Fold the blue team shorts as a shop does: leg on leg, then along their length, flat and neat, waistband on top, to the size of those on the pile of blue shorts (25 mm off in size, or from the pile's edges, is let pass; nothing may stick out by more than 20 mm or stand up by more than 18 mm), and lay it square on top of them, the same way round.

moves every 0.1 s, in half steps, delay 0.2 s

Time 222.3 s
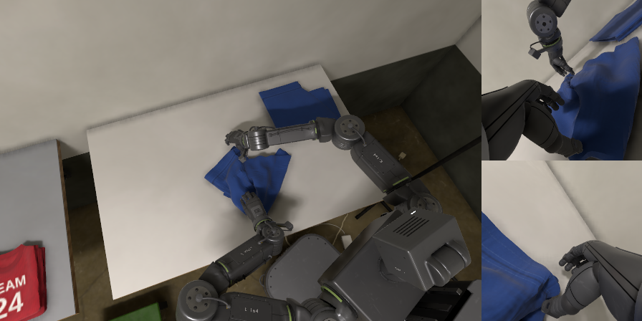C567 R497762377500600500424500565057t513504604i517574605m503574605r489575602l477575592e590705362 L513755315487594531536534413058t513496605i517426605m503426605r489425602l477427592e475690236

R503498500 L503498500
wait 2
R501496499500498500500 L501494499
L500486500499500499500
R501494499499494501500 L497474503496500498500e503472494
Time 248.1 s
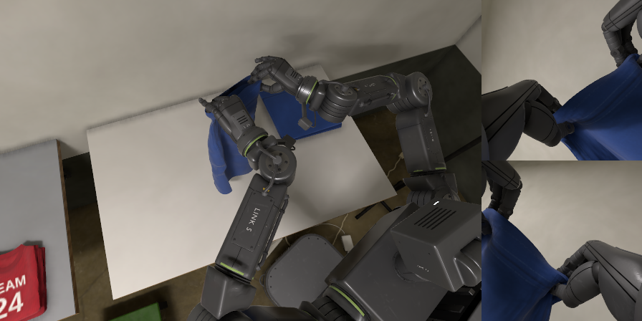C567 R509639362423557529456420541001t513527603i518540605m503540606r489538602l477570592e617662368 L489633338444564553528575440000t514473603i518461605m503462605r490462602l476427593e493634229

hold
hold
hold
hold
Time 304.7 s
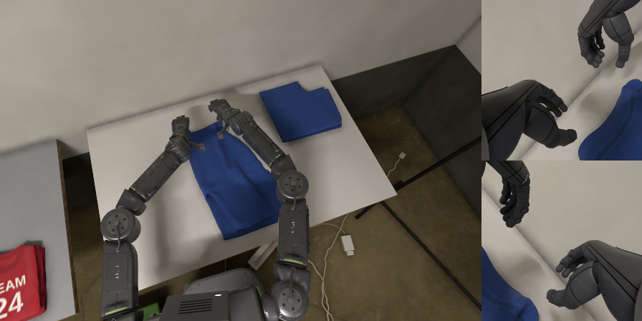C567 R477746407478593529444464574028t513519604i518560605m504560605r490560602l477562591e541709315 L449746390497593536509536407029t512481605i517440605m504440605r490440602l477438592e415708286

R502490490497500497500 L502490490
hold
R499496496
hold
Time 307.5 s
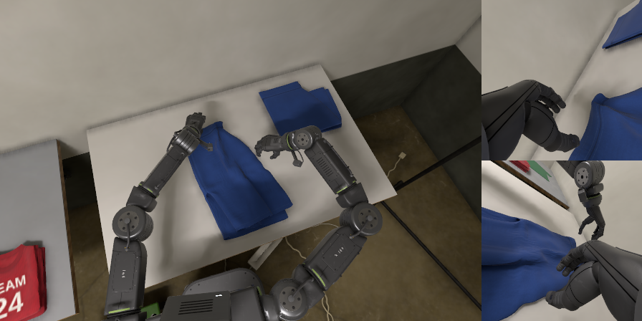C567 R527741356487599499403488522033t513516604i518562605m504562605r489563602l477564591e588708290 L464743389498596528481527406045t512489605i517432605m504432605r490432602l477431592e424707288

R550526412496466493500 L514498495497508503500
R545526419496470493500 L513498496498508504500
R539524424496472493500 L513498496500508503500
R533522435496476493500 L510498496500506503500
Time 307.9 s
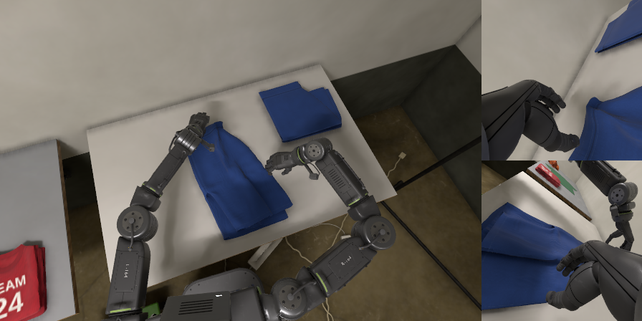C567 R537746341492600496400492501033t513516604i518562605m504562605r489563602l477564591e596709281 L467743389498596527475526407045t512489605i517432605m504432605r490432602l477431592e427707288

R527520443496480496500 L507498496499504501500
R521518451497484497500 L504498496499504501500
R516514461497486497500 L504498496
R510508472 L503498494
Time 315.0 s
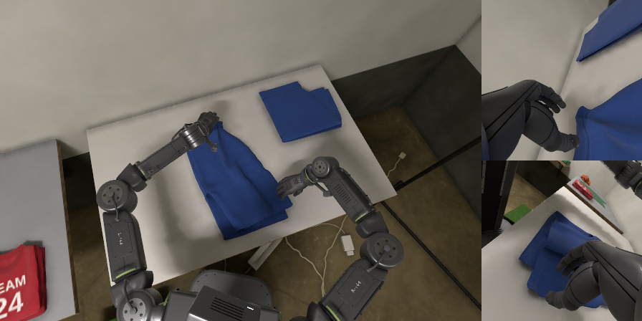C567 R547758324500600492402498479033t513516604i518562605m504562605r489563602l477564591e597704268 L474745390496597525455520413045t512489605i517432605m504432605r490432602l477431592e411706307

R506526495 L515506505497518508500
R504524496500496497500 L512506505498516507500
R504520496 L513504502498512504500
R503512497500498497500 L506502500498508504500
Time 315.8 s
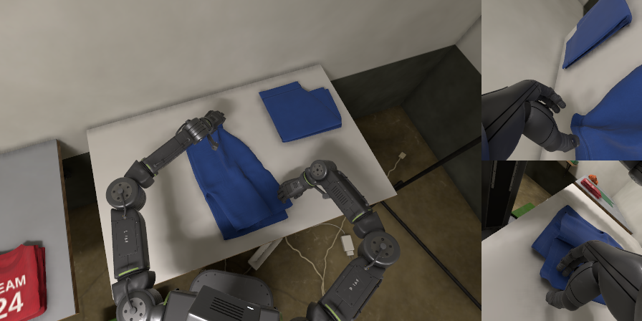C567 R549766324502600493403500474033t513516604i518562605m504562605r489563602l477564591e596707268 L478747392492597523439514422045t512489605i517432605m504432605r490432602l477431592e416706309

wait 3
L503498497
R500500497
hold
hold
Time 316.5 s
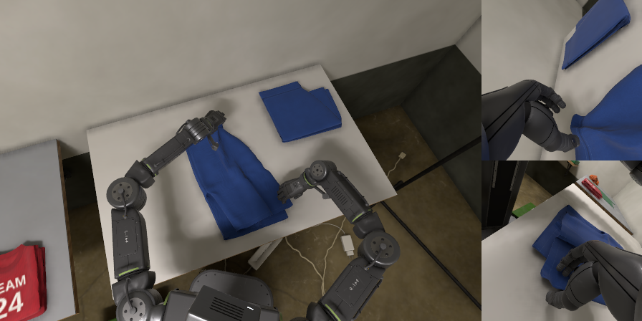C567 R549766324502600493404500474033t513516604i518562605m504562605r489563602l477564591e596707268 L479747392492597524438514423045t512489605i517432605m504432605r490432602l477431592e417706309

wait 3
R500502497
R500504497
R500504497
R499504499
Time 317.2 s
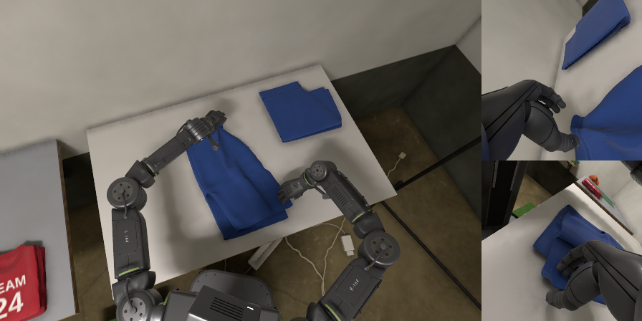C567 R549766324502600493404500474033t513516604i518562605m504562605r489563602l477564591e596707268 L479747392492597524438514422045t512489605i517432605m504432605r490432602l477431592e417706309

R499504499
R499504499
R500504497
R500504497
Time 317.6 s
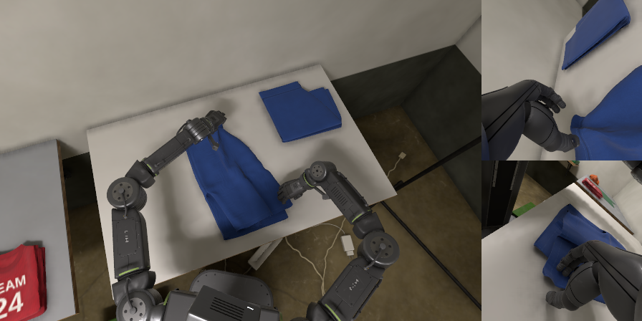C567 R549767324502600493404500474033t513516604i518562605m504562605r489563602l477564591e596708268 L479747392492597524438514422045t512489605i517432605m504432605r490432602l477431592e417706309

R500504497
L499500499
hold
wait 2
Rt500503500i500498500m500498500r500497500l500496500
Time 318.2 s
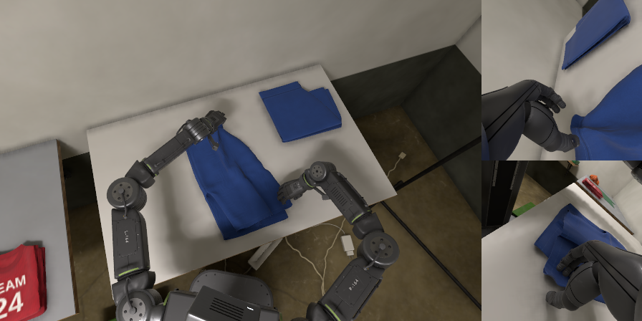C567 R549768323502600493404500473033t513516604i518562605m504562605r489563602l477564591e596708268 L479747392492597524438514422045t512489605i517432605m504432605r490432602l477431592e417706309

Rt500505500i500496500m500496500r500495500l500494500
Rt500505500i500496500
Rt500504500i500496500m500496501r500495500l500495500
Rt500504500i500496500m500497501r500495500l500495500
Rt500504500i500496500m500496501r500495500l500495500
Rt500504500i500496500m500496500r500495500l501495500
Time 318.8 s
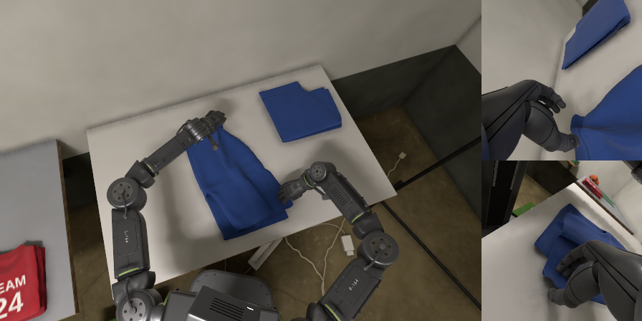C567 R549768323502600493404500473024t513521604i518558605m504558604r489558602l476558591e596708268 L479747393492597524438514422045t512489605i517432605m504432605r490432602l477431592e417706309

Rt500504500i500496500m500496500r500495500l501495500
Rt500504500i500496500m500496500r500495500l500495500
R500504497t500504500i500495500m500496501r500495500l500496500
Rt500504500i500495500m500496501r500495500l500496500
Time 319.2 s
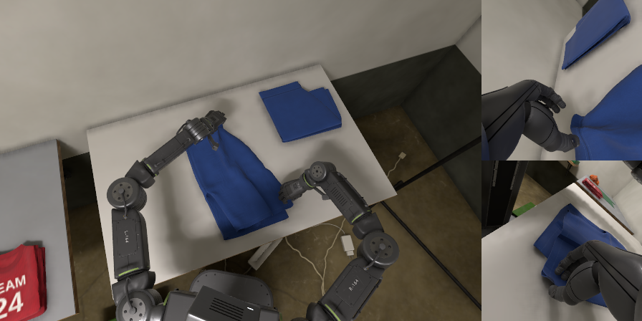C567 R549768323502600493404500473016t513526604i518554605m504554605r489552602l477552591e596708268 L479747393492597524438514422045t512489605i517432605m504432605r490432602l477431592e417706309

Rt500504500i500495500m500496501r500495500l500495500
R501502499t500504500i500495500m500496501r500495500
Rt500505500i500495500m500496501r500495500l500495500
R501504499t500505500i500495500m500496500r500495500l500495500
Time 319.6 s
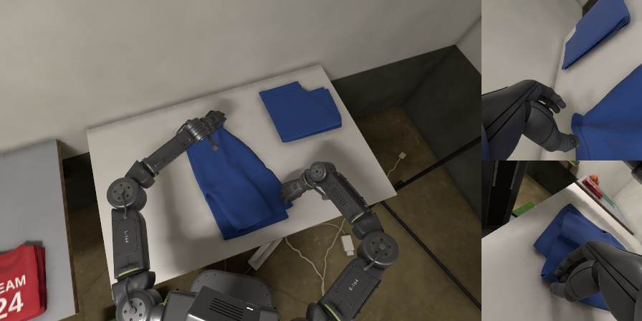C567 R549768323502600493404500473006t513530605i518549605m504548605r489546602l477547592e596708268 L479747392492597524438514422045t512489605i517432605m504432605r490432602l477431592e417706309

Rt500506500i500494499m500495500r500495500
R501504499t500507499i500493498m500495500
Rt500508499i500493498
R501504499t501514496i499493498m500498499
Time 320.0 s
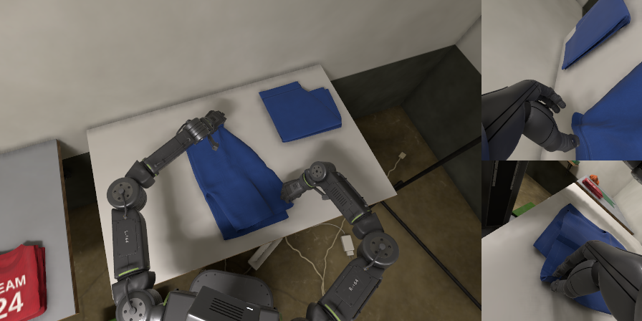C567 R549768323502600493404500473000t512532605i518545606m504544605r489540602l476541592e596708268 L479747392492597524438514422045t512489605i517432605m504432605r490432602l477431592e417706309

Rt504531485i498484493m500493496
R501504499t507545471i496476487m501488493
Rt509547467i497473485m501487493
R500502497m502487493
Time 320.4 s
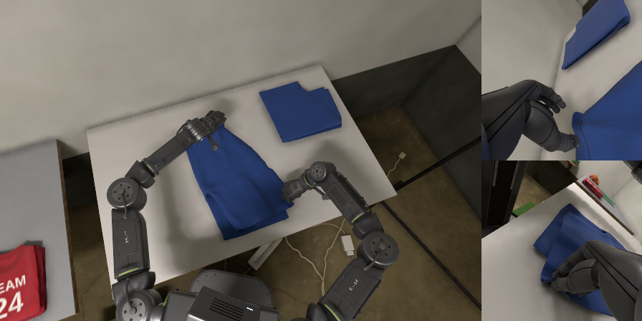C567 R549768323502600493404500473000t512534606i518544606m503543605r489538602l476540592e596708268 L479747392492597524438514422045t512489605i517432605m504432605r490432602l477431592e417706309

hold
Rt509544468
hold
hold
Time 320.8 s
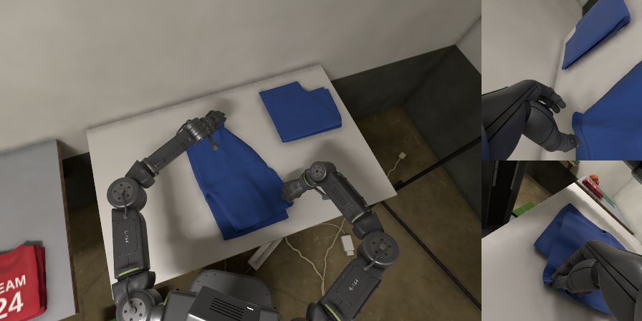C567 R549768323502600493404500473000t511537605i518542605m503543605r489538602l476540592e596708268 L479747392492597524438514422045t512489605i517432605m504432605r490432602l477431592e417706309

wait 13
R499498499
R500496497
R499488496499500501500
R497478494500502503500e501486501
R495466494498502504500e500474500 Le503500503
R493456493498502504500e500472500
R491448490498500504500e503476494
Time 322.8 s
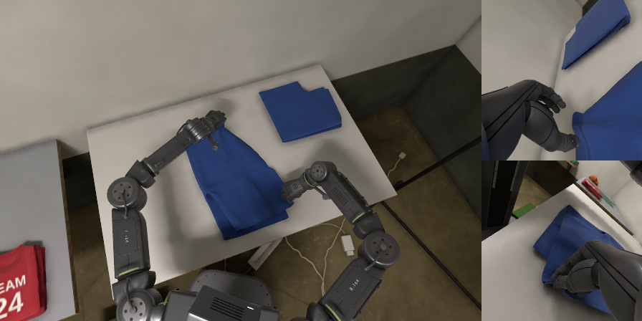C567 R549766323501600493404499474000t511537605i518542605m503543606r489538602l476540592e597707268 L479747393492597524438514422045t512489605i517432605m504432605r490432602l477431592e417706309

R488442487498500507500e505478493
R485440484498502507500
R481440482498502507500
R480442481498502507500
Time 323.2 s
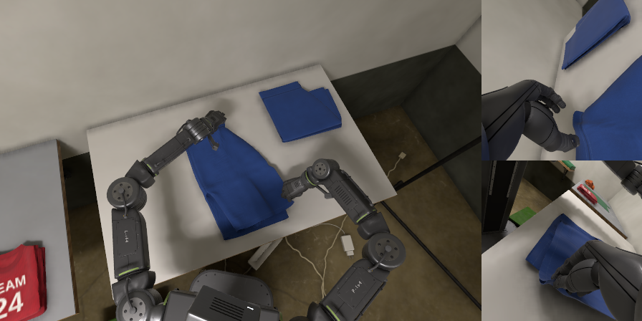C567 R548757322498600492403496474000t511538605i518542605m503543606r489539603l476540592e598702267 L479747393492597524438514422045t512489605i517432605m504432605r490432602l477431592e417706309

R476442479498502507500
R476444479498504507500
R474444477
R473446479497502506500e500478494
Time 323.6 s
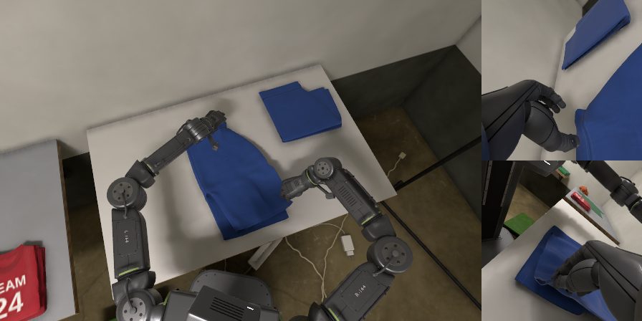C567 R544747319494599491403492475000t511538605i518542605m503543606r489539603l476540592e599699264 L479747393492597524438514422045t512489605i517432605m504432605r490432602l477431592e417706309

R471446480498502504500
R471450480498502504500
R474456483498502504500
R478464485
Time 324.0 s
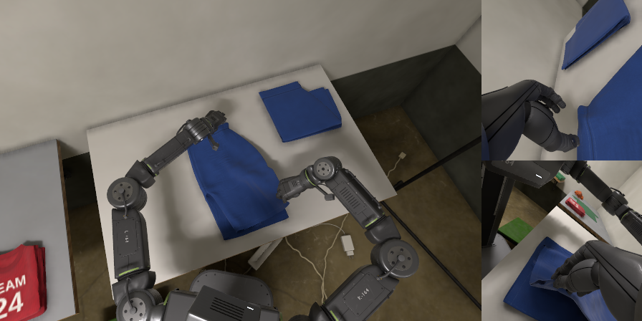C567 R539737315491599490403489477000t511538605i518542605m503543606r489539603l476540592e600695263 L479747393492597524438514422045t512489605i517432605m504432605r490432602l477431592e417706309

R481472488500502503500
R486482491
R490488492
R496492496
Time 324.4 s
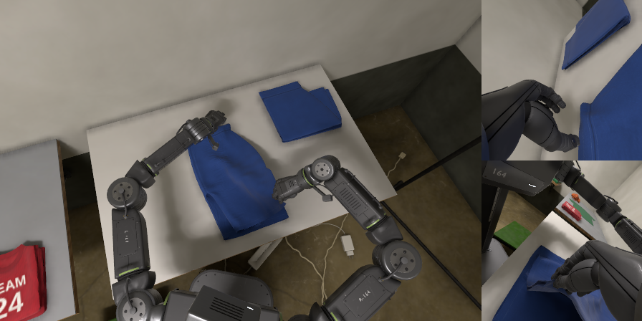C567 R535730312489599490403487478000t511538605i518542605m503543606r489539603l476540592e600692262 L479747393492597524438514422045t512489605i517432605m504432605r490432602l477431592e417706309

hold
hold
hold
hold
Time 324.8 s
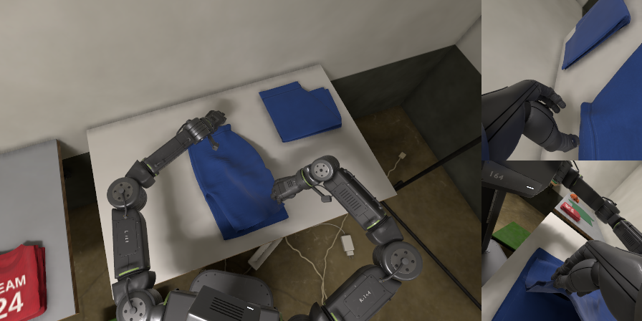C567 R534729312488599490403487479000t511538605i518542605m503543606r489539603l476540592e600692262 L479747393492597524438514422045t512489605i517432605m504432605r490432602l477431592e417706309

L501500499t500494500i500505500m500504500r500504500l500505500
L506500500499502501500t500493500m500505500r500505500
L512504505500506503500t500493500i500505500m500505500r500505500l500505500
L518506508501510504500t500495500i500505500m500505500r500505500l500504500
L524512511503514506500t501496499i500502500m500501500r500504500
L528516513502516509500t502482495i500509498m500505499
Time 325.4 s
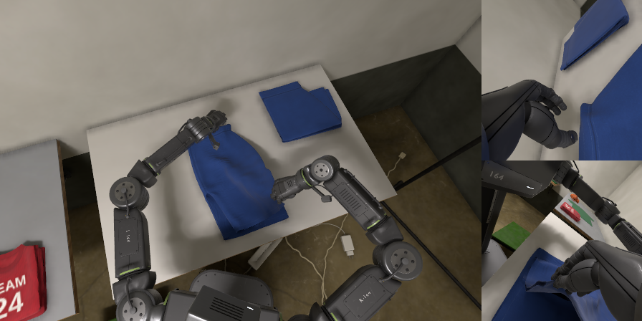C567 R534729312488599490403487479000t511538605i518542605m503543606r489539603l476540592e600692262 L481748394491597524436513424032t512482605i517438605m504437605r490438602l477436592e420707309

L532522514502518509500t500497499i500501500m500501500
L530524516502518511500t501488497i500507499m500504499
L526528514504518510500t499509502i500497501m500500501
L524528511504516510500
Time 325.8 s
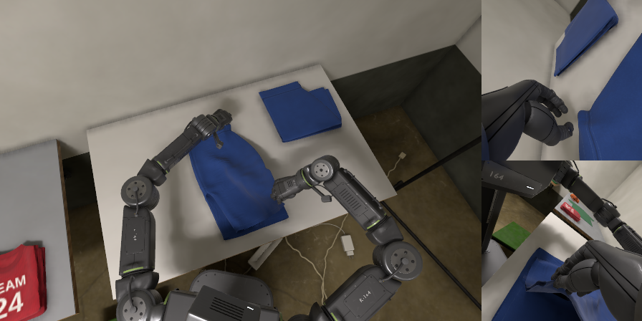C567 R534729312488599490403487478000t511538605i518542605m503543606r489539603l476540592e600692262 L485751396489596525428510431019t513473603i517443605m504440605r490440602l477438592e426708311

L519530509502516509500
L518534508502514509500
L514536506504512507500
L512538505504512507500
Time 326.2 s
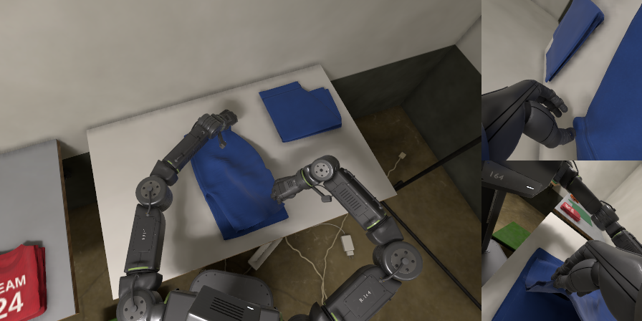C567 R534729312488599490403487478000t511538605i518542605m503543606r489539603l476540592e600692262 L489757399486595528421506439027t513480604i517441605m504440606r490440602l477438592e435711311

L507534502503510506500
L506528500503508503500
L501520499503504503500
L500512497
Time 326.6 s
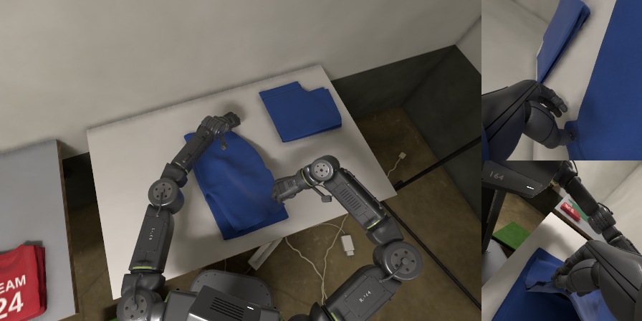C567 R534729312488599490403487478000t511538605i518542605m503543606r489539603l476540592e600692262 L492763401484594530417504445027t512480604i517441605m504440606r490440602l477438592e444715310

L499504496501502501500
hold
hold
hold
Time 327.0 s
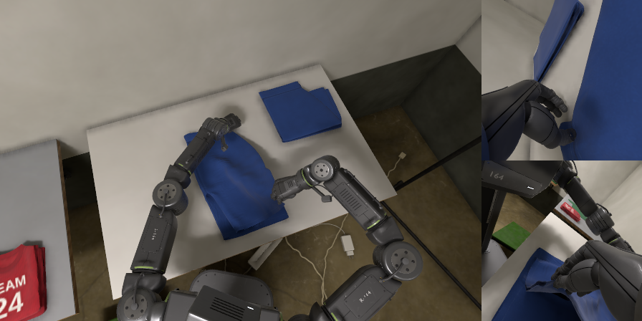C567 R534729312488599490403486478000t511538605i518542605m503543606r489539603l476540592e600692262 L492766401483593532416503446027t512480604i517441605m504440606r490440602l477438592e447717310

hold
hold
hold
L496498493
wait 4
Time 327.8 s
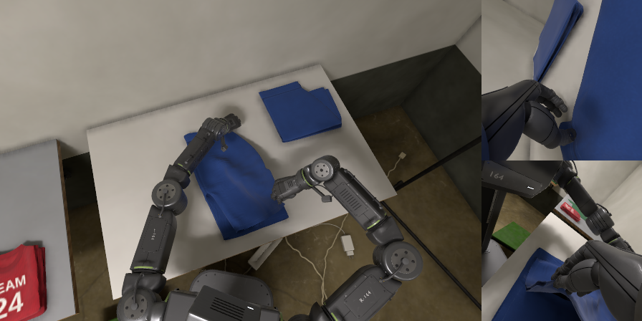C567 R534729312488599490403486479000t511538605i518542605m503543606r489539603l476540592e600692262 L492766401483593532416503446027t512480604i517441605m504440606r490440602l477438592e445717310

hold
L497500494
L497502494
L497504494
L499504496
L499504496
L499504496
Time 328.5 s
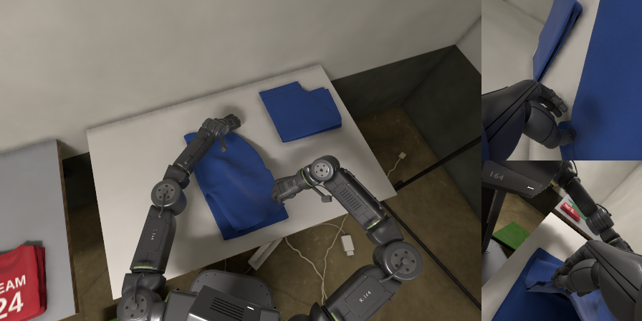C567 R534729312488599490403486479000t511538605i518542605m503543606r489539603l476540592e600692262 L492766401483593532416503446027t512480604i517441605m504440606r490440602l477438592e445717310

L497504494
L497504494
hold
hold
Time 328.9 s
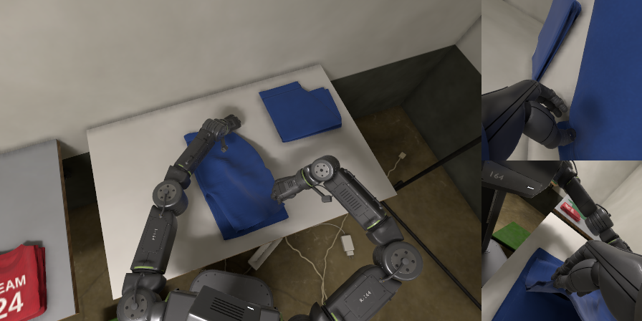C567 R534729312488599490403486478000t511538605i518542605m503543606r489539603l476540592e600692262 L492767401483593532416503446027t512480604i517441605m504440606r490440602l477438592e446718310

hold
Lt501497500i500504500m500505499r500504500l500504500
Lt501496500i500505500m500506499r500505500l500505500
Lt501496500r500505500l500505500
Lt501496500i500505500m500505500r500505500l500505500
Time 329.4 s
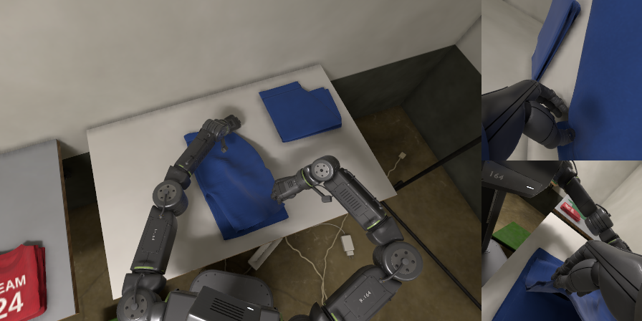C567 R534729312488599490403486478000t511538605i518542605m503543606r489539603l476540592e600692262 L492768401483593532416503446024t511479604i517442605m504443605r490442602l477440592e446718310

Li500505500m500504500r500505500l500505500
Lt501497500i500505500m500504500r500505500l500505500
Lt501496500i500505500m500505500r500505500l500505500
L497502497i500505500r500505500l500505500
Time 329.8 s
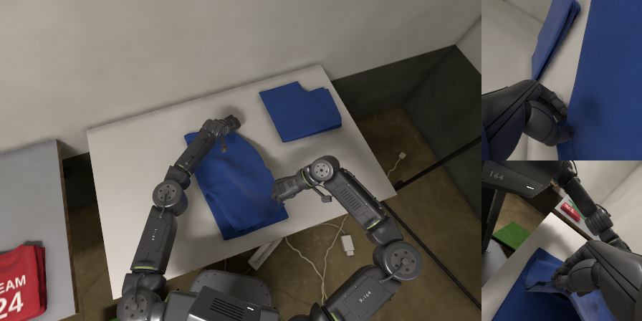C567 R534729312488599490403486478000t511538605i518542605m503543606r489539603l476540592e600692262 L492768401483593532416503446015t511476604i517448605m504449605r490448602l476446592e446718310

Lt501496500i500505500m500504500r500505500l501505500
Lt501495500i500506500m500505500r500505500l501505500
Li500506499m500505500r500506500l500505500
Lt501494500i500507499m500505500r500506500l500505500
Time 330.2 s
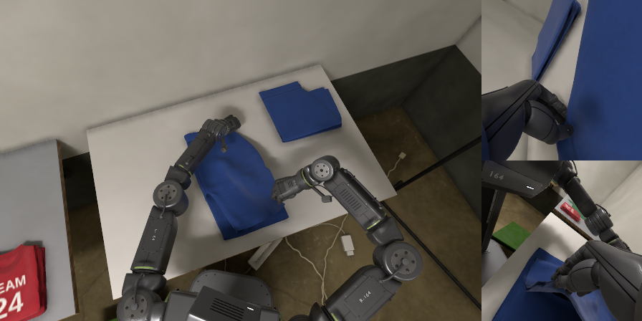C567 R534729312488599490403486478000t511538605i518542605m503543606r489539603l476540592e600692262 L492768401483593532416503446008t511473604i517453606m504453605r490454602l477452592e447718310

Lt501494500i500507498m500505500r500506499l500505500
Lt501493500m500506500l500504500
hold
Lt503482494i499508497m500505497r500501500
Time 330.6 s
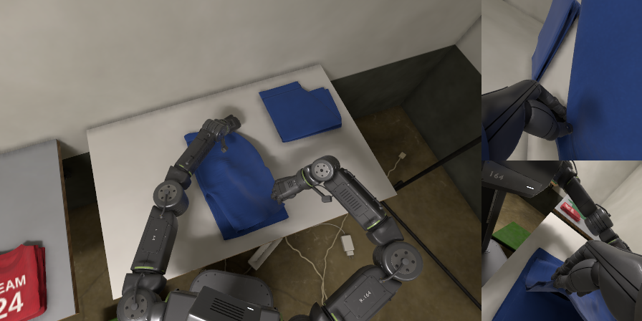C567 R534729312488599490403486479000t511538605i518542605m503543606r489539603l476540592e600692262 L492768401484593532416503446001t511471605i518458605m503458606r489460602l476458592e447718310

Lt506465483i498518491m501510494
Lt509453469i496526485m502514491
Lt509454468i496526484m502515491
hold
hold
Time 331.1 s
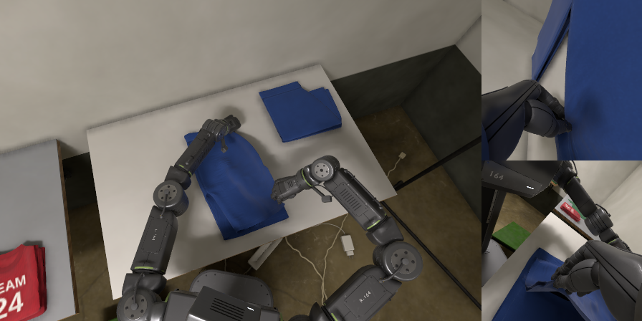C567 R534729312488599490403486478000t511538605i518542605m503543606r489539603l476540592e600692262 L492768401483593532416503446000t511468605i518459605m503459606r489462602l476460592e447718310

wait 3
L497504494
hold
L497502494
hold
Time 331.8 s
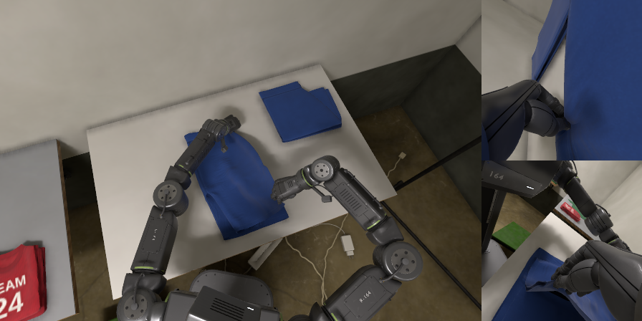C567 R534729312488599490403486478000t511538605i518542605m503543606r489539603l476540592e600692262 L492768401484593532416503446000t511466604i518460605m503459606r489462602l476460592e447718310

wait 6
R497498497 L496500496
R493496495 L495496494
R490492492 L493490493
R486488491 L490484492
R481484488 L490474492t508462477i496522488m502514492
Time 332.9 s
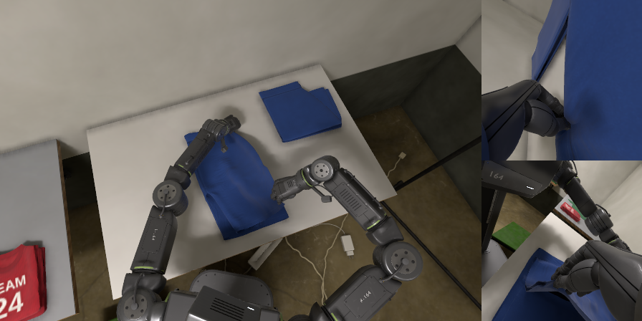C567 R534729312488599490403486479000t511538605i518542605m503543606r489539603l476540592e600692262 L492768401483593532416503446000t511465604i518459605m503459606r489462602l476460592e446718310

R477480486 L489468491t506469484i497518491m502512494
R471476483e493484504 L485460489t505477490i497513494m501509495
R467474481e493482504 L481456488
R461470478500500503500e491482505 L477450486m503509495
